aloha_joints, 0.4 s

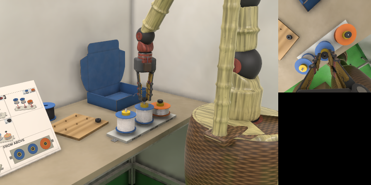R joints -5 6 32 109 0 34 -151, 487 40 152, -1 0 -100, -41 -91 0, 26. Torso joints 247. Base. Camera -512 947 596, 72 -63 -30, -66 -76 1
[-0.084, 0.101, 0.553, 1.899, 0.005, 0.590, -2.637, 0.20, 0.247, 0.000, 0.000, 0.000]

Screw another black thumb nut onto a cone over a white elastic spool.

[-0.084, 0.114, 0.564, 1.896, 0.006, 0.567, -2.638, 0.12, 0.247, 0.000, 0.000, 0.000]
